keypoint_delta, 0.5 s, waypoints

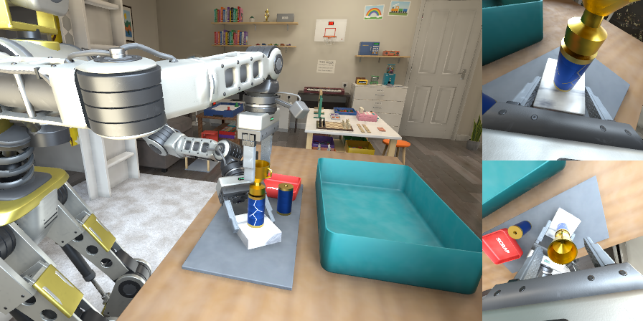R 40 215 564, 0 100 0, -42 0 -91, 80. L 36 355 576, 31 56 -77, -92 -1 -38, 80. Base. Camera 384, 1 33 94, 100 -2 0

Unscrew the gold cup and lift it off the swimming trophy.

R500500499497500454503500548 L499500499511502505492500497 B500500500
